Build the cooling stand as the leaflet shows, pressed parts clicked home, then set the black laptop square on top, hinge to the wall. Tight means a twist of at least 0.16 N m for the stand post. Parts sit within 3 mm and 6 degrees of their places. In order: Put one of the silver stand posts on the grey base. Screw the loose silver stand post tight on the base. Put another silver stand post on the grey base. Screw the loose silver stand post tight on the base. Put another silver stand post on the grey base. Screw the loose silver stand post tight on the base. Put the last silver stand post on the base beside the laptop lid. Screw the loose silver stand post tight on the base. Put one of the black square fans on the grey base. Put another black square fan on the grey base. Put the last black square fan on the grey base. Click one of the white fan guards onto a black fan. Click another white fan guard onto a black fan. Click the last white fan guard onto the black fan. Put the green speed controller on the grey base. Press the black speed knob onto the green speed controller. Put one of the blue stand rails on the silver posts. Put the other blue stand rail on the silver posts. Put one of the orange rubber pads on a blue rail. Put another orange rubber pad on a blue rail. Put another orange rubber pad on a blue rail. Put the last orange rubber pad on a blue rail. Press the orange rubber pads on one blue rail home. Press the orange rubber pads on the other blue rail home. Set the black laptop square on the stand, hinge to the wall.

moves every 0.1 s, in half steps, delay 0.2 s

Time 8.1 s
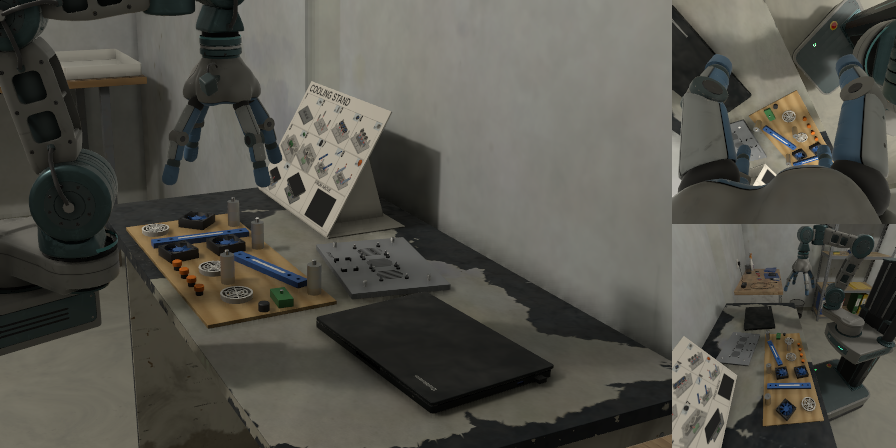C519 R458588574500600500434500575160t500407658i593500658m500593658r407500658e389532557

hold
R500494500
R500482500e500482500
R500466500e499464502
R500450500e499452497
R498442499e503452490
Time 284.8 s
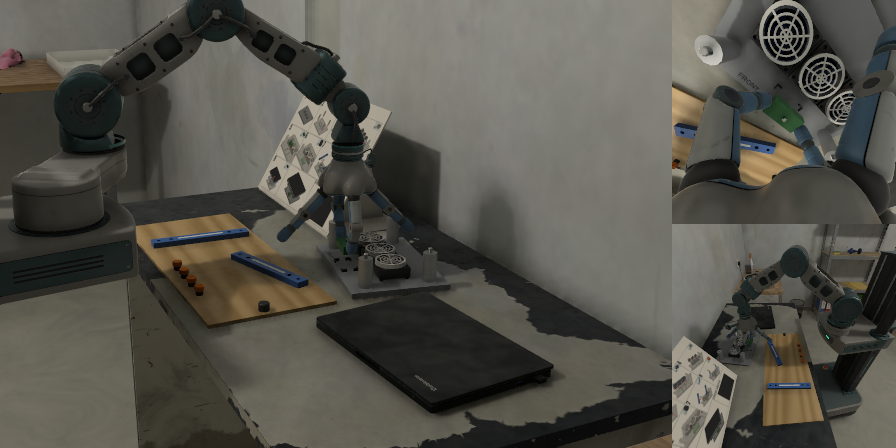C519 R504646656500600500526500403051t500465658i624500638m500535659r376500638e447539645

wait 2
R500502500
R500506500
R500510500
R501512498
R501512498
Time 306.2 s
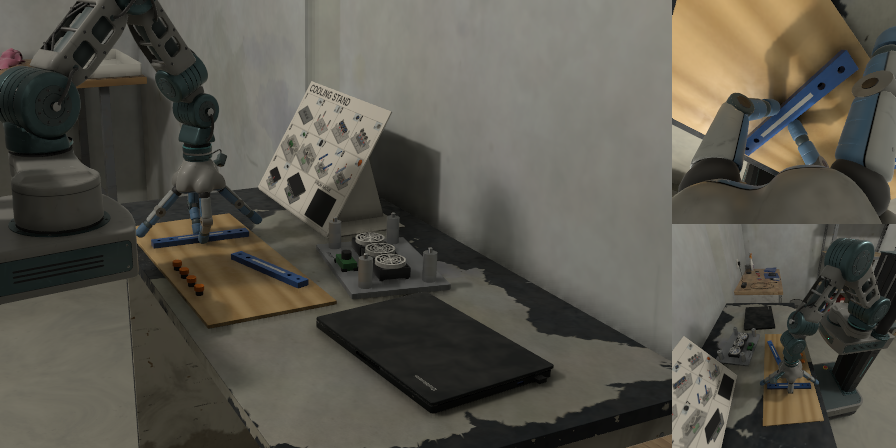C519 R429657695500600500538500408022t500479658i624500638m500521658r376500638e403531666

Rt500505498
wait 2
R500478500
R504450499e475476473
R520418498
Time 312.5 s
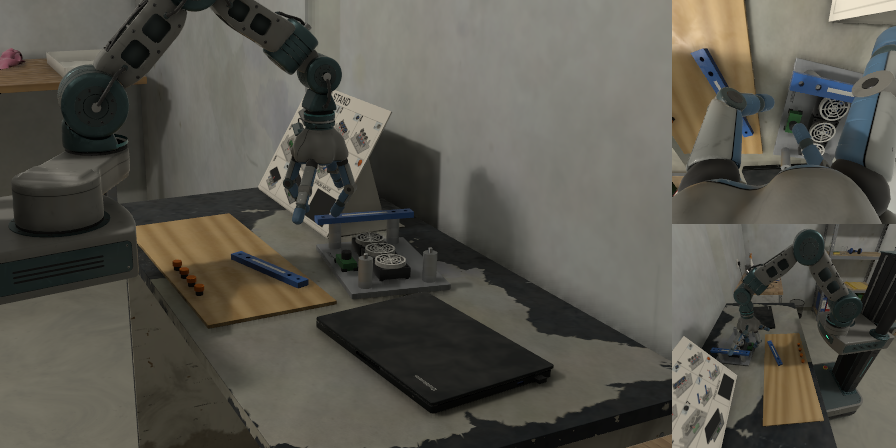C519 R487634666501600501599499487043t500469658i624500638m500531658r376500638e433525648

R427504445499408502500
R437502454497420501500
R449502463497436501500
R466502474497456501500
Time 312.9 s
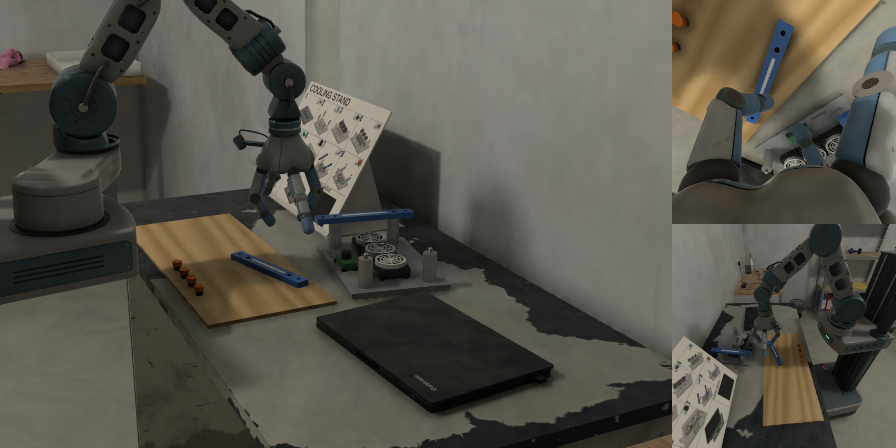C519 R472635655501600501587499550043t500469658i624500638m500531658r376500638e422519643

R480502483499474502500
R490500493499488502500
hold
hold
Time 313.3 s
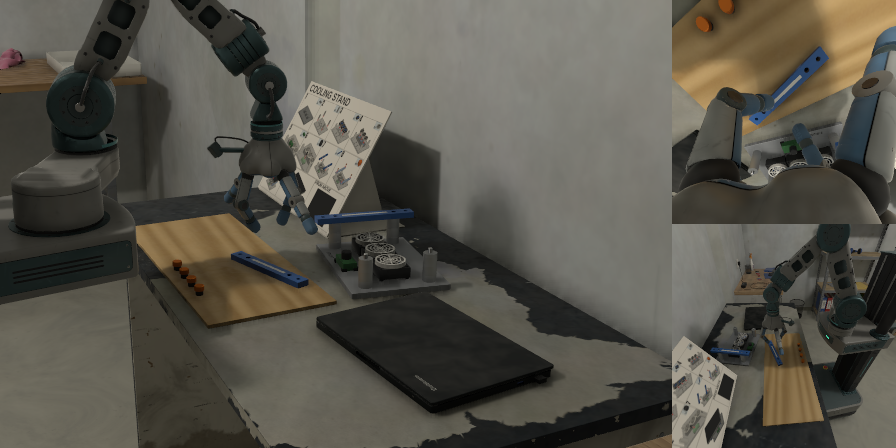C519 R467635651500600501573500568043t500469658i624500638m500531658r376500638e419517641

hold
hold
R500514500
R500532500
R500556500
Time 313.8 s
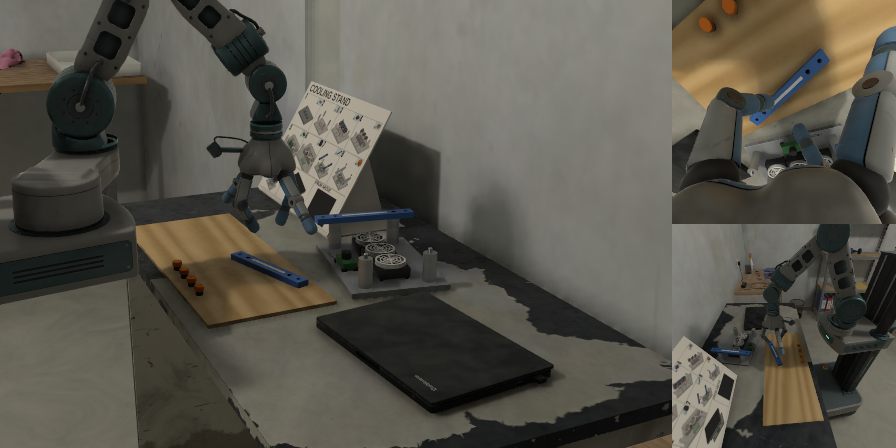C519 R467636651500600500573500568043t500469658i624500638m500531658r376500638e420518641

R501572498499500497500
R501574498
R500564500e539538510
R500546500e527530507
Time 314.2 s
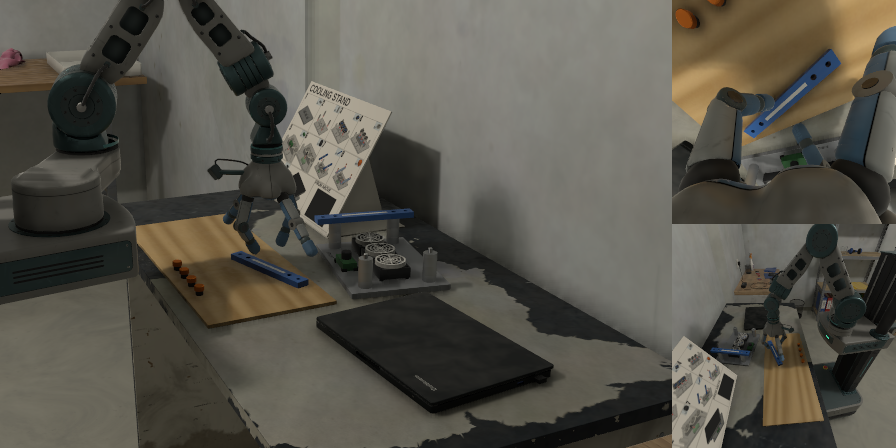C519 R467650651500600499573500568043t500469658i624500638m500531658r376500638e430524643

R498528499e518518504
R500512500e504508501
R500504500
hold
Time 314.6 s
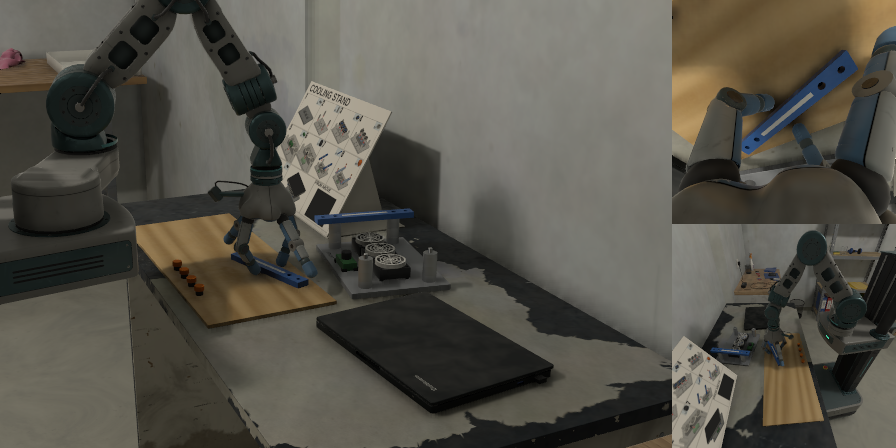C519 R467657651500600499573500568043t500469658i624500638m500531658r376500638e434528644

hold
Rt500511500m500490500
hold
hold
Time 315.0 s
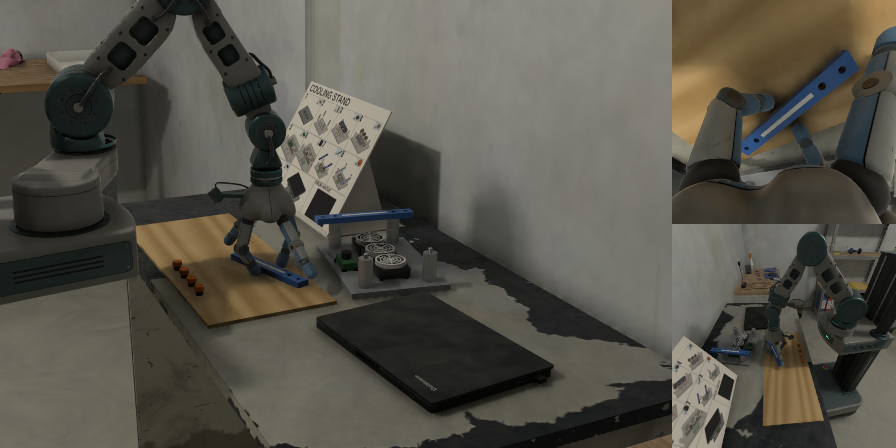C519 R467657651501600500573500568039t500471658i624500638m500529658r376500638e433528644

Rm500495499
hold
Rt500502499m500495498
Rt500503498m500493497
Rm500492497
Rt500504498m500491497
Rm500491497
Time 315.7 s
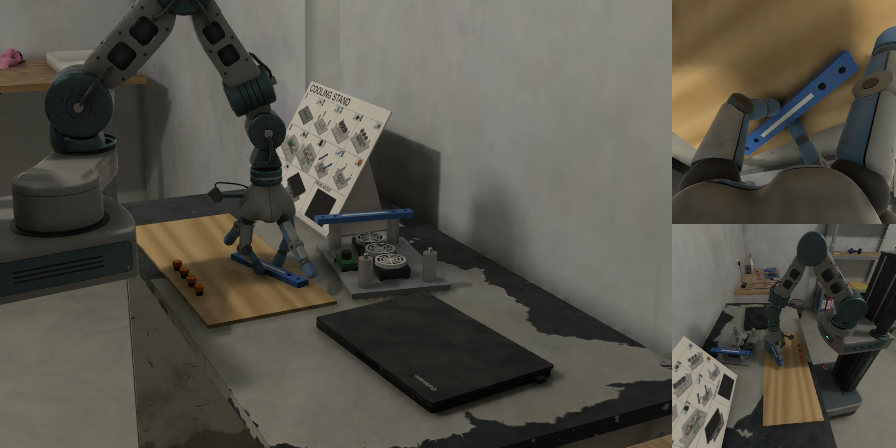C519 R467657651501600500573500568022t500479657i624500638m500521658r376500638e433528644

hold
hold
R500476500
R504446499
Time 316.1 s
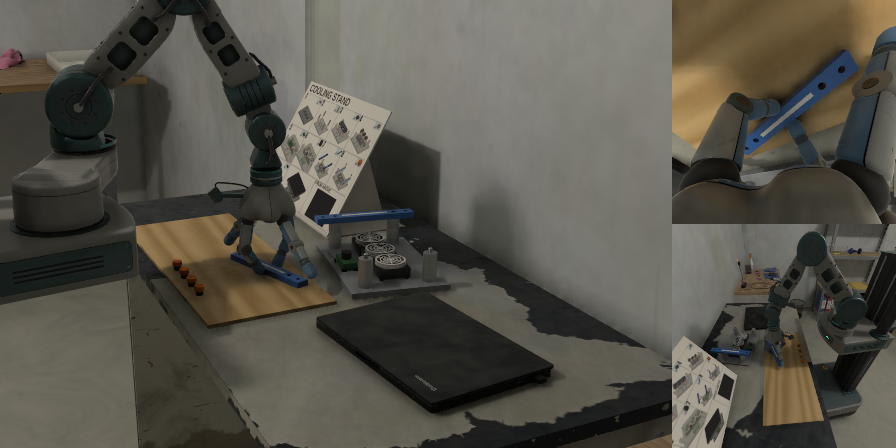C519 R467657651501600500573500568022t500479657i624500638m500520658r376500638e433528644

R523414495500490500500
R549400486500474500500
R590424475499454502500
R623460464499438502500
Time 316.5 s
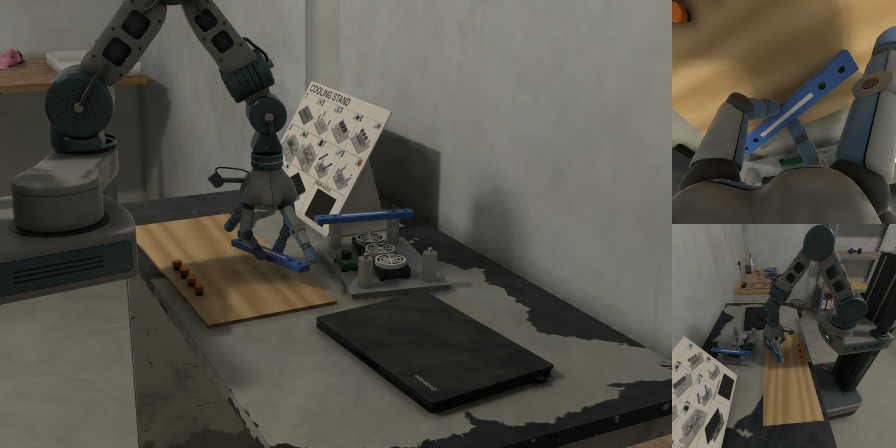C519 R470644650501600500569499572022t500479657i624500638m500520658r376500638e426521641

R641488460499430502500
R643494460500428500500
R639496461500430500500
R634496463500432500500
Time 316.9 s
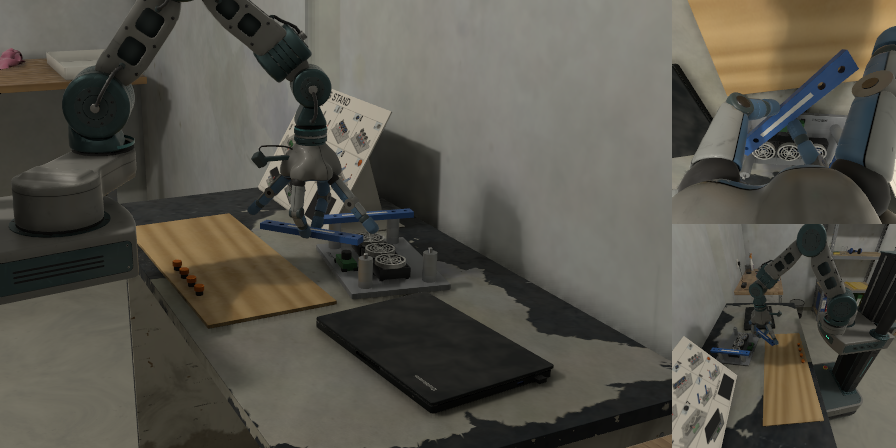C519 R495636643500600500532500595022t500479657i624500638m500520658r376500638e443525637

R615498468501442498500
R592496475501454498500e563538480
R562496482501468498500e540530488
R537498491501480498500
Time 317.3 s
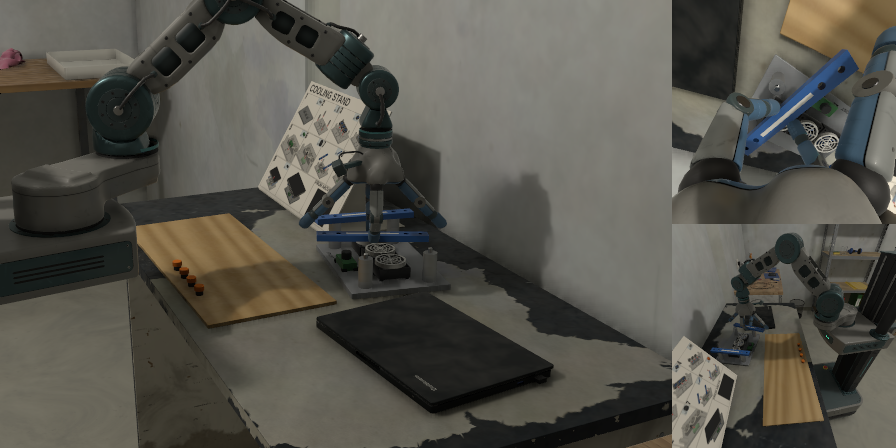C519 R521635636499600500487500599022t500479657i624500638m500520658r376500638e461534632

R516500495
hold
R500500500501500498500
hold
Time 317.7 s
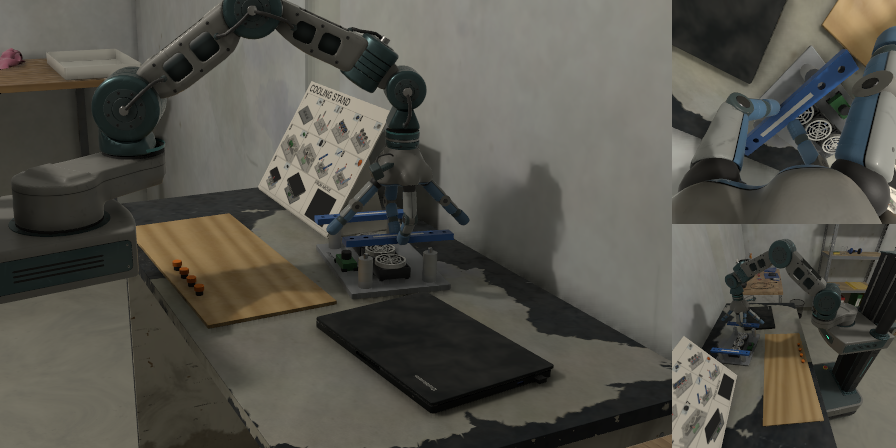C519 R528635634500600500474500597022t500479657i624500638m500520658r376500638e465536631

hold
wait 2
R499502502
R499506502
R499510504
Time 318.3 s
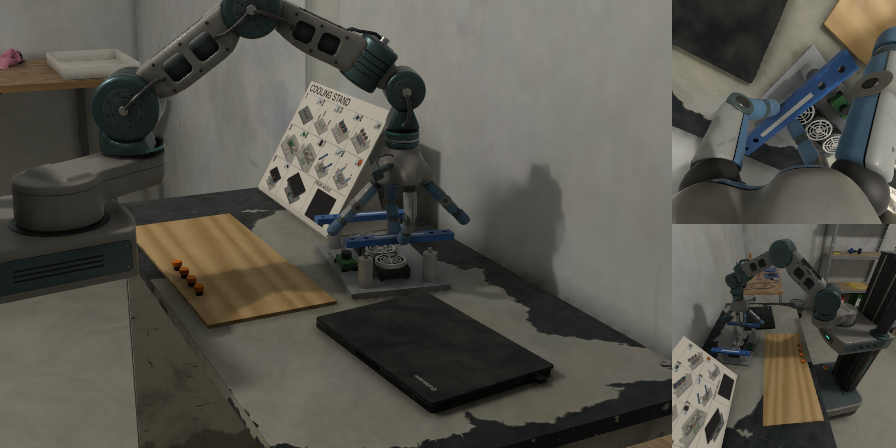C519 R528635634500600500474500597022t500479657i624500638m500520658r376500638e464536631

R499510502
R499512502
R499512502
R500512500
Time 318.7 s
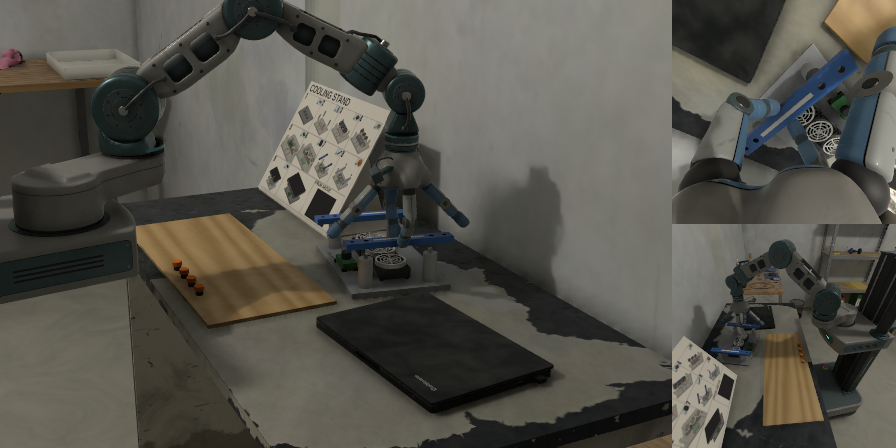C519 R528637635500600500474500597022t500479657i624500638m500520658r376500638e465537631

R500510500
R500510500
R500510500
R500514500
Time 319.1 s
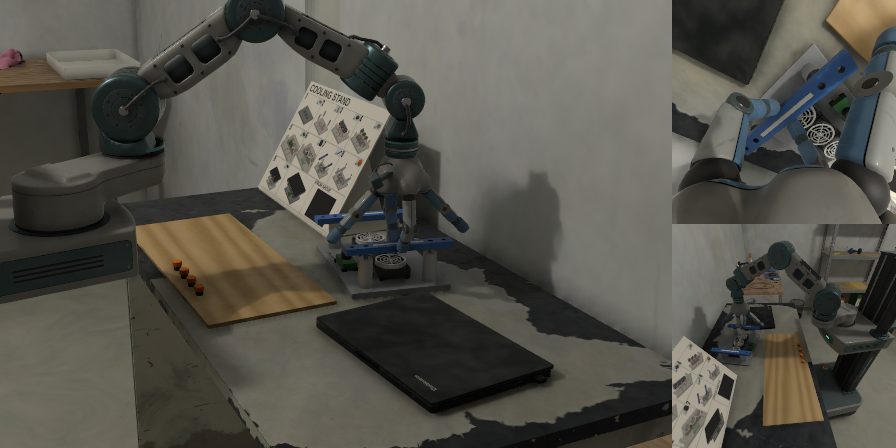C519 R528640635500600500474500597022t500479657i624500638m500520658r376500638e466538631

R500500500
Rt500501501m500500499
hold
Rt500503500m500499498
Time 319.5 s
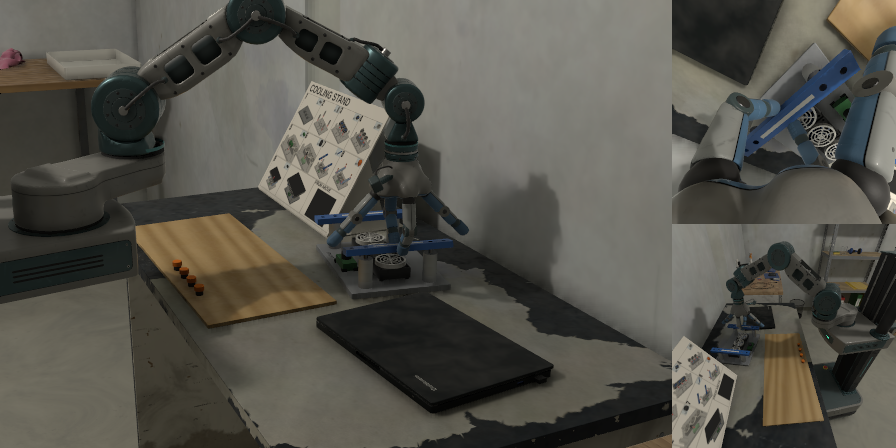C519 R528640635501600500474500597022t500479657i624500638m500520658r376500638e466538631

Rt500504499
Rt500505498m500496497
R500498500t500505496m500494497
R500496500
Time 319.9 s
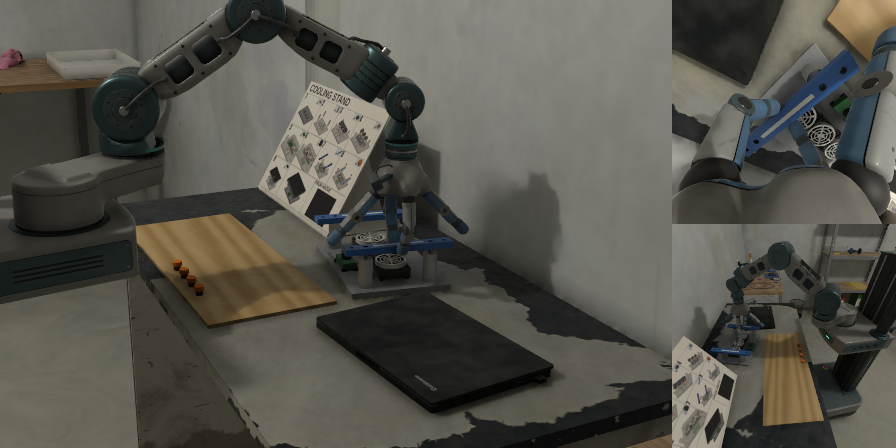C519 R528640635500600500474500597023t500480658i624500638m500522657r376500638e466538631

R500494500
Rt500498501m500496501
R499498502t500497502m500494501
R499502502t500497503m500492500
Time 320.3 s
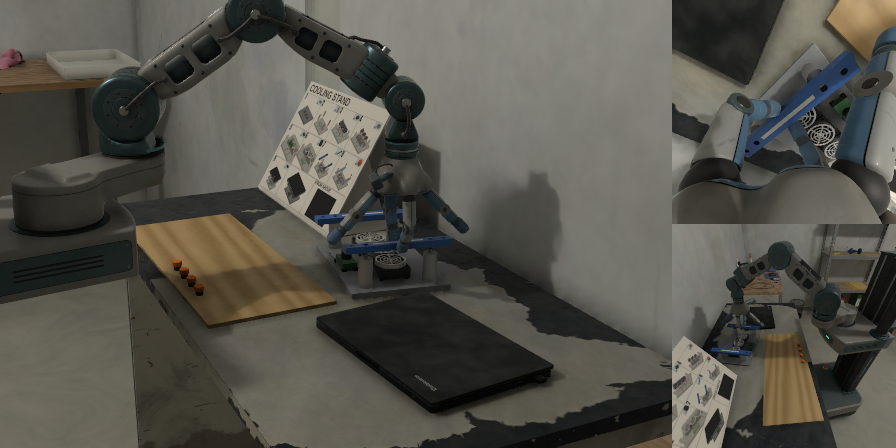C519 R528639635500600500474500597022t500481656i624500638m500522657r376500638e466538631

R499504502t500500502m500491499
R500508500t500504500m500493498
R500508500t500508497m500496496
R500508500
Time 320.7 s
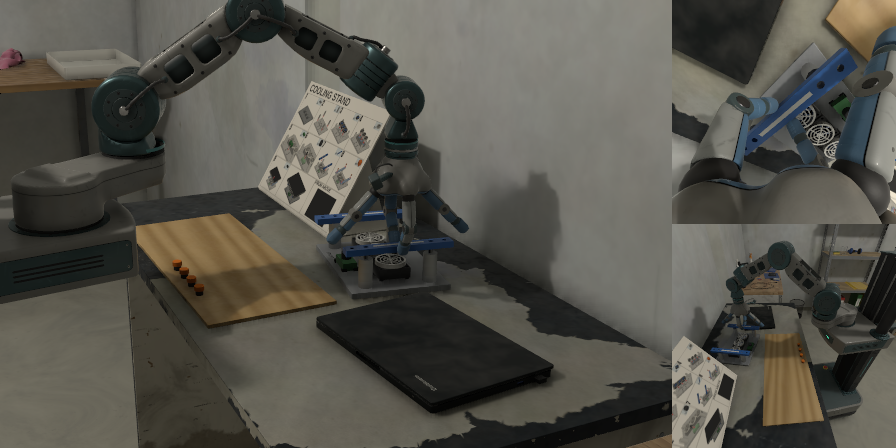C519 R528640635500600500474500597023t500476660i624500638m500517659r376500638e466538631

R500508500t500505496m500504498
R499510502t500506494m500504498
R499510502499498502500t500507493m500504498
Rt500508494m500502499
